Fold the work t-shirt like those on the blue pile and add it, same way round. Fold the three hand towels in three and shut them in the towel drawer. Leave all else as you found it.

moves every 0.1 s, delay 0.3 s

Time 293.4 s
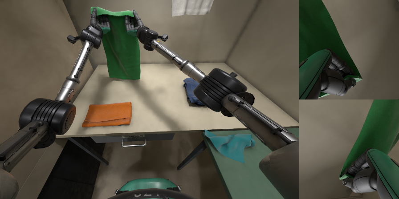C546 R477520414473428564455568557000t514539625i521551626m504550625r487547622l472548610e545549299 L429519416487428569494432427000t515462624i521450625m503453626r487453621l472451609e427565288 E497541

hold
hold
hold
R503493497498500500500 L503495496498501499500
R508488495496499500500 L507491492496502498500
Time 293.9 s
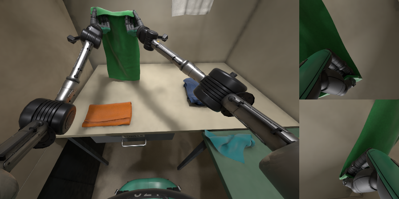C546 R477520414473428564455568557000t514539625i521551626m504550625r487547622l472548610e545549299 L428519416487428569494432427000t515462624i521450625m503453626r487453621l472451609e427565288 E497541

R514483492493499500500 L513485486493504496500
R518482489490499500500 L517484483491505495500
R520480488488499499500 L520482481490506495500
R521481488487499499500 L521483482489507495500
R522483488487499499500 L521485483489507495500
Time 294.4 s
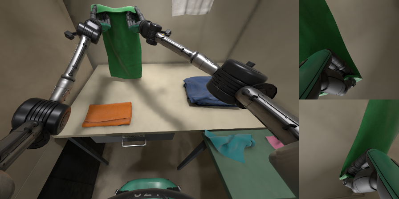C546 R480516412473433569454572552000t514539625i521551626m504550625r487547622l472548610e553543300 L432515412487434574488427433000t515462624i521450625m503453626r487453621l472451609e424564287 E497541

R523487488487499500500 L521488484489506495500
R524490488487500501500 L523490484489506495500
R525492488487501501500 L525492485489506495500
R526493487487501501500 L526493486489505495500
R526494487487501501500 L526494487489504495500
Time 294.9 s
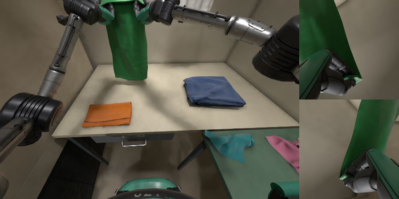C546 R492509407471450582455582534000t514539625i521551626m504551626r487547622l472548610e570521297 L443509404490451586475417450000t514462624i521450625m503452626r487453621l472451609e420560288 E497541

R526494487488502501500 L526494487489504495500e515489507
R526495488488502501500 L527495488489505495500
R525495488488502502500 L526495489489505495500e510484506
R525496488488502502500 L525497489488505495500e505480506
R523496488487502501500 L524496490488505495500e506480505
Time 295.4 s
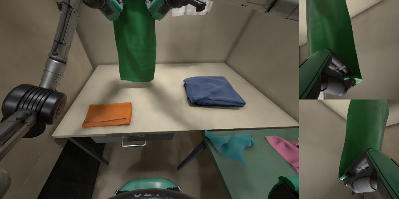C546 R505507401474469591455588517000t513539625i521551626m504551626r487547622l472548610e580511290 L457507397495469595464412469000t514462624i521450625m503452626r487453621l472451609e424555290 E497541

R522497490487502501500 L522496491488505495500e506480504
R520496492487502502500 L520497492488504495500e504478503
R518498493487502502500 L518499492487502496500e504477502
R516499493486503502500 L516499493487501496500e506476502
R515500493486503502500 L515499493487501495500e510479502
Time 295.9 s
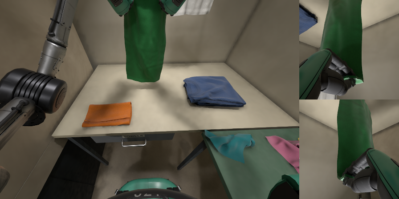C546 R518506395478489597453588499000t513539625i521551626m504551626r487547622l472549610e587509285 L469506393501489599454412491000t514462624i521450625m503452626r487452621l472451609e428546293 E497541

R514501494487503503500 L514501494487501495500e513482502
R513502495487503503500 L513502495487500496500
R512503495487503502500 L512503495487500496500
R510503496487502502500 L510503496488501496500
R508503497489502502500 L507503497490501496500
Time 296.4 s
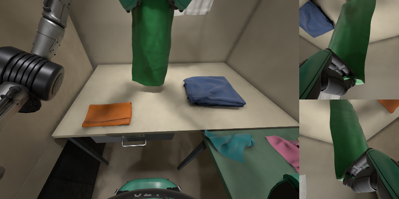C546 R526507392482512598449584481000t513540625i521551626m504551626r487548622l472549610e588507285 L477507389503512599447416512000t514461624i521450625m503452626r487452621l472451610e432535294 E497541

R505503499492502502500 L504502498493500497500
R502501499496501501500 L501501499496500498500
hold
hold
hold
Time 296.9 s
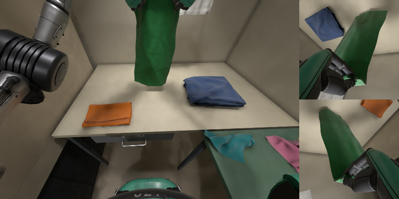C546 R530509390485529594445577468000t513540625i521551626m504551626r487548623l472549610e584506286 L482509388504529596442422526000t514461624i521450625m503452626r487452621l472450610e439528294 E497541

hold
hold
hold
hold
hold
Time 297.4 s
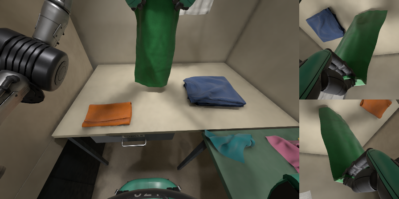C546 R530509390485529594445577467000t513540625i521551626m504551626r487548623l472549610e584506286 L482509388505529595442423527000t514461624i521450625m503452626r487452621l472450610e439528294 E497541

hold
hold
hold
hold
hold
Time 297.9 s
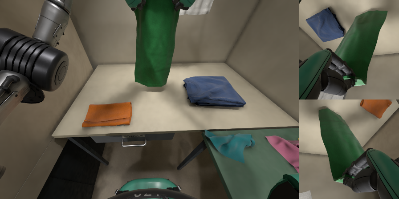C546 R530509390485529594446577467000t513540625i521551626m504551626r487548623l472549610e584506286 L482510388505529595442423527000t514461624i521450625m503452626r487452621l472450610e439528294 E497541

hold
hold
hold
hold
hold
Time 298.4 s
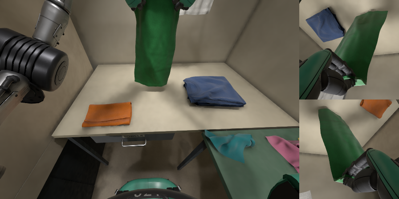C546 R530509390485529594446577467000t513540625i521551626m504551626r487548623l472549610e584506286 L482510388504529595442423527000t514461624i521450625m503452626r487452621l472450610e439528294 E497541

hold
hold
hold
hold
hold
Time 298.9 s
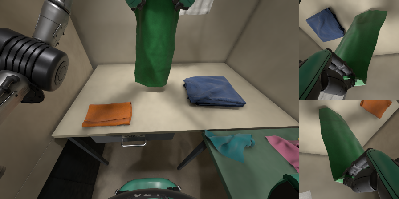C546 R530509390485529594446577467000t513540625i521551626m504551626r487548623l472549610e584506286 L482510388504529595442423527000t514461624i521450625m503452626r487452621l472450610e439528294 E497541

hold
hold
hold
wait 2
R501505496498501500500 L500505495498500499500
R501511490496501501500 L500511490496499499500
